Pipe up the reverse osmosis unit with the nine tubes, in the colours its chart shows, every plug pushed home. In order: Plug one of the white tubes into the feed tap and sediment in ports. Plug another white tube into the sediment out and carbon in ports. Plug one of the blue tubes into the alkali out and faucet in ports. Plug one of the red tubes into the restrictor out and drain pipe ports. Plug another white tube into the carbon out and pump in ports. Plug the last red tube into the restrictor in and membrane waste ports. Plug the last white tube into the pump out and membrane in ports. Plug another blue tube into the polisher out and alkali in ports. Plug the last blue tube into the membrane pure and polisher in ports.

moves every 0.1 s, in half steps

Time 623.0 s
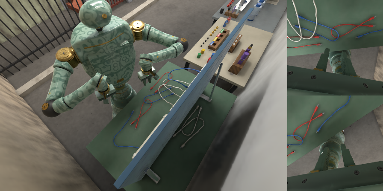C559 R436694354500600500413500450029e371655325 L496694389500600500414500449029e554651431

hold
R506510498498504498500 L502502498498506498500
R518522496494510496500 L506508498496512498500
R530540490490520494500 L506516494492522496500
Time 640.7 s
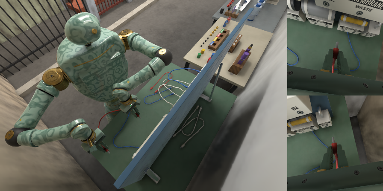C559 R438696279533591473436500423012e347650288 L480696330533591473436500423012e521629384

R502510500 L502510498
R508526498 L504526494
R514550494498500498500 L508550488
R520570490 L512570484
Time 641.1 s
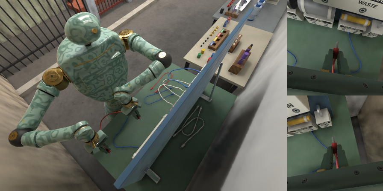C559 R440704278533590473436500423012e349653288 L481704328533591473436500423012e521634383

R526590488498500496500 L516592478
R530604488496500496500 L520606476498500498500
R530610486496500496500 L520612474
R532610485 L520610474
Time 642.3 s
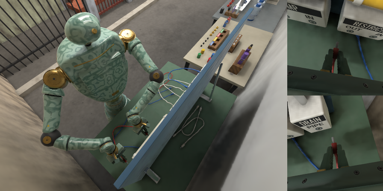C559 R454751271537588469436500423012e366677293 L491749315534590472436500423012e512668382

hold
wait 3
R500498500 L502498500
hold
R502498500
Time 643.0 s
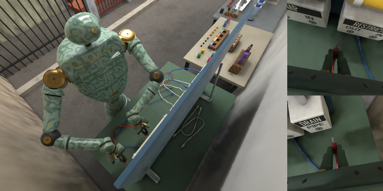C559 R454751270537588469436500423012e366677293 L491749315534590472436500423012e512668382

hold
R500498500
hold
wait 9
R510504508 L500504490
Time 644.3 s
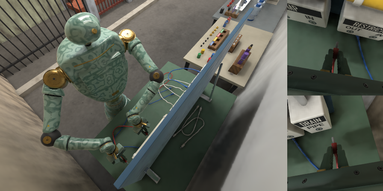C559 R455751270537588469436500423012e367677293 L491749315534590472436500423012e512668382

R524510514 L498512476
R536518517 L497518462
R542520517 L497518456
R538514509 L505512464
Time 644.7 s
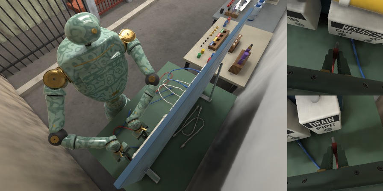C559 R463755274537588469436500423012e373681294 L491753306534590473436501423012e505671378

R530504498 L514504476
R522500490 L518500484
R518498486500498498500 L518498486
R518498486 L516500488
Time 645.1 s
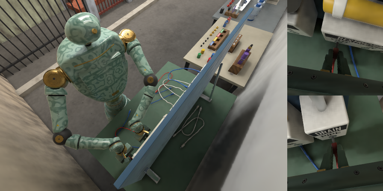C559 R467755271537588470437500423012e379681295 L494753302534590472436500423012e503671377

R516498486 L516500488
R514498490 L520500488500500500500
R514498490 L520502488
R514498490
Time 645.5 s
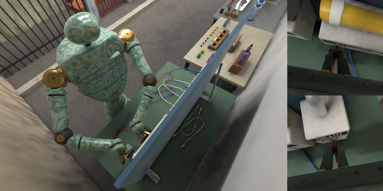C559 R469755270537588470437500423012e381681295 L496753301533590472436500423012e502672377

L508502498
hold
hold
hold
R510498494500500500500
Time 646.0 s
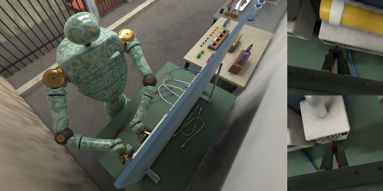C559 R469755270536588470437500423012e382681295 L496753301533590472436500423012e502672376

R512496490502500504500
R518496488502500504500
R522496484
R522498484498500496500 L510502494498500496500
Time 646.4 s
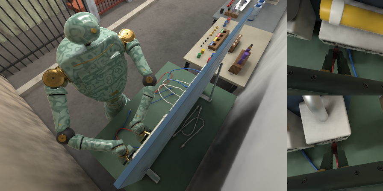C559 R470754269533590473437500423012e385680295 L496753301533590472436500423012e502672376

R522500484494500490500 L512500492496500494500
R514502488490500488500 L518500488494500492500
R512504486490500486500 L522500484492500492500
R512504488492500488500 L524502484496500496500
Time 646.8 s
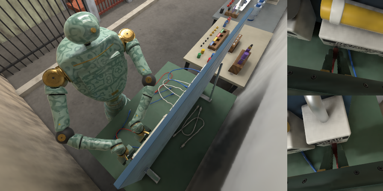C559 R470755269539586468437500423012e383682295 L496753301536588470436499423012e501672376

R512506488 L526502484500500500500
R514504488500500502500 L526502484504500502500
R514502490504500506500 L524502484504500504500
R514502490504500504500
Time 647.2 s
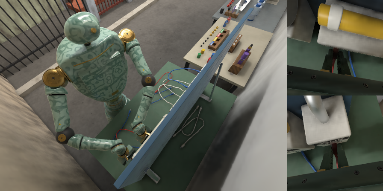C559 R470755269536588470437500423012e383681295 L497753300532591474436500423012e500672376

L516504490498500500500
hold
hold
R506500496 L508502496498500496500
R498498500498500496518 L500498502496500496517
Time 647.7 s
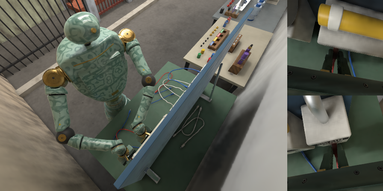C559 R470755269536588470437500423012e384681295 L497753300532591473436500423012e500672376

R498498502 L498498502
L498498502498500498500
R496498504
L498498502
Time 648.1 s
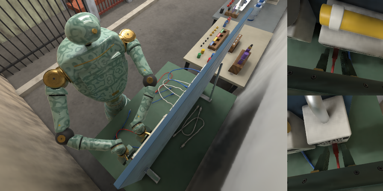C559 R470754269538587469437500423030e382681295 L497752300534590472437500423029e501672376

R496494502 L496494502e504490498
R494486506 L494484506
R486468514500502502500e482482488 L488468512
R478454524502502502500 L484452522502500502500
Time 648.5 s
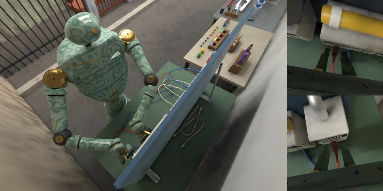C559 R469751270537588469436500423030e380680294 L496749301534590472436500423029e504669376

R469438537504502504500 L483436536504502504500
R463426551506502508500 L485428552504504506500
R459422565510504512500 L489426570508506510500e569442533
R457422573512506516500 L493426584512506512500
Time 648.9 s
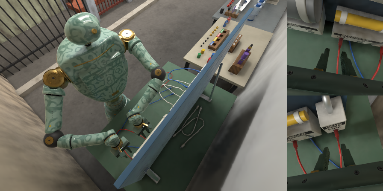C559 R461736280533590472435500424030e372673290 L492735312529592474434499425029e516659382

R457424579514508518500 L497430592514506514500
R457426581516508520500 L498432596514506516500
R455426581518508520500e510448482 L498432596514508514500
R455426583518508518500 L500432596514508514500
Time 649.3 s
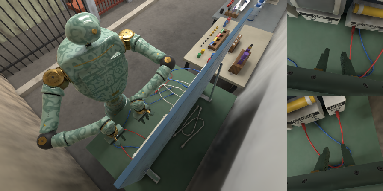C559 R453720297520596481430500428030e372665287 L492720332518596481430499428029e530647393

R455426583516508518500 L500432596516508514500
R455426581516508520500 L498432598516506514500
R457428579518508518500 L498432598516506514500
R457432575518508518500 L500434596516508514500
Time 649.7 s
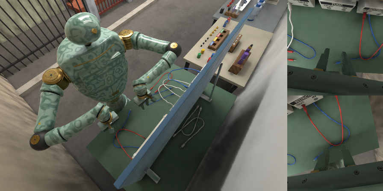C559 R444704313509599491426501433030e375652284 L492706353508599490427499432029e538636407

R465442563514506514500 L499440584514508512500
R473456548510504512500 L499450570514506510500
R482474530508502508500 L499466550510504508500
R492486514 L499478532508502504500
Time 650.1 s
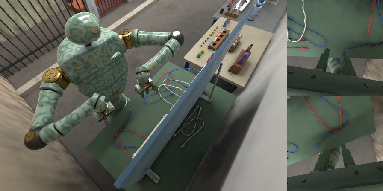C559 R438695324501600499424500435030e378643283 L492695368501600498424499435029e542629420

R496494506 L498488516
hold
hold
hold
hold
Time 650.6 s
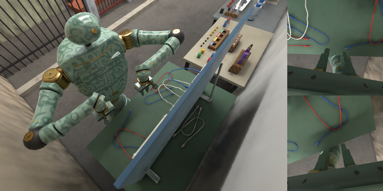C559 R438694324500600500424500435030e378642283 L492694370500600500423500436029e542628420

B498501498
B495503495
B493506493
R500498504 B491508490
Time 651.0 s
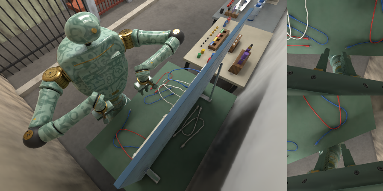C559 R436694326500600500423500436030e376642286 L491694371500600500423501437029e542628421

B488509487
B486511485
R498498502500502500500 B484513483
R498498502 B482514480
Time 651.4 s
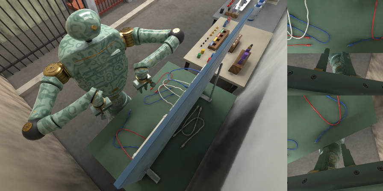C559 R433694333500600500420500440030e371642295 L489694375500600500420501440029e542628423

B479516478
B477518476
B475520473
B473522471
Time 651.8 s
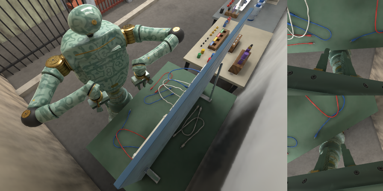C559 R427694344500600500416500446030e363642310 L486694382500600500416501446029e542628426

B471523469
B470524467
B468526465
B466528463
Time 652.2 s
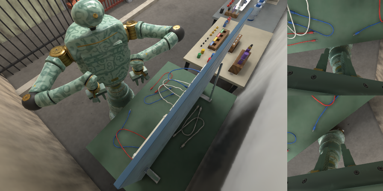C559 R420694359500600500411500455030e353642332 L483694391500600500411501454029e543628430

B465529462
B464530461
B462531459
B460532457
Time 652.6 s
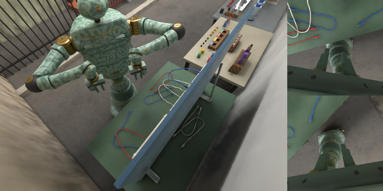C559 R415694379500600500406500465030e345642360 L481694403500600500406500465029e545628434

B459533456
B459535455
B458535454
L502500500500500502500 B457536453
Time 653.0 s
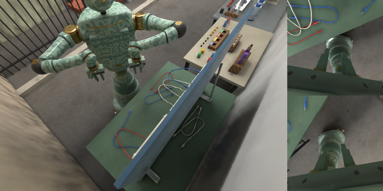C559 R412694402500600500402500478030e339642393 L480694417500600500402500478029e548628439

B456536452
B456537451
B455537451
B455538451
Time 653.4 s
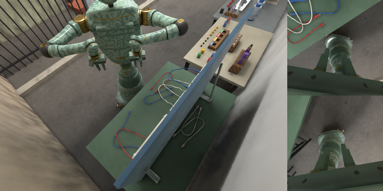C559 R411694427500600500400500493030e338642428 L481694432500600500400500492029e552628445

B455538450
B455538450
B454538451
B455537451
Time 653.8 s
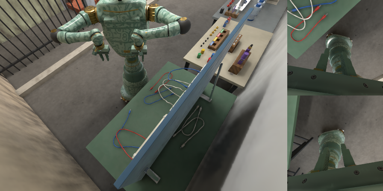C559 R414694452500600500400500508030e343642464 L485694447500600500400500507029e557628449

B455537451
B455537451
B456537451
B457536453
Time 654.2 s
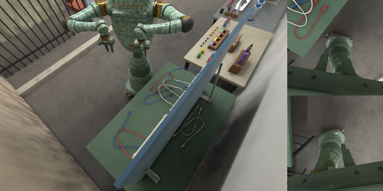C559 R421694477500600500402500522030e352642499 L490694461500600500402500522029e561628453

B458535454
B458535454
B459534455
B460533457
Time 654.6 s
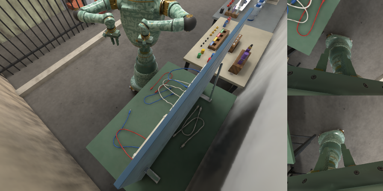C559 R431694498500600500406500535030e366642530 L497694474500600500406500535029e566628455

B462531458
B463530460
B464529461
B465528463
